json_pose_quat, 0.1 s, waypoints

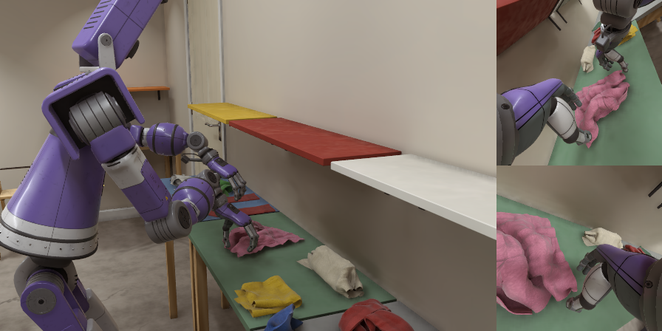R 434 63 40, 0 0 -100, 82 -57 0, 61, tips 15 9 124, 21 85 126, 4 85 126, -13 85 121. L 467 279 136, 19 0 -98, -56 82 -11, 54, tips 15 -12 124, 21 -81 125, 4 -81 126, -13 -82 121. Base. Camera 17 -1287 605, 31 93 -22, 95 -32 -2
{"right": {"position": [0.434, 0.063, 0.040], "rotation": [0.000, -0.886, -0.464, -0.001], "gripper": 0.061, "thumb": [0.015, 0.009, 0.124], "index": [0.021, 0.085, 0.126], "middle": [0.004, 0.085, 0.126], "ring": [-0.013, 0.085, 0.121]}, "left": {"position": [0.467, 0.279, 0.136], "rotation": [0.092, -0.298, 0.950, -0.029], "gripper": 0.054, "thumb": [0.015, -0.012, 0.124], "index": [0.021, -0.081, 0.125], "middle": [0.004, -0.081, 0.126], "ring": [-0.013, -0.082, 0.121]}, "base": [0.000, 0.000, 0.000]}

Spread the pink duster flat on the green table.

{"right": {"position": [0.434, 0.060, 0.019], "rotation": [0.001, -0.886, -0.464, -0.001], "thumb": [0.015, 0.008, 0.124]}, "left": {"position": [0.467, 0.279, 0.135], "thumb": [0.015, -0.013, 0.124], "index": [0.021, -0.082, 0.125]}}
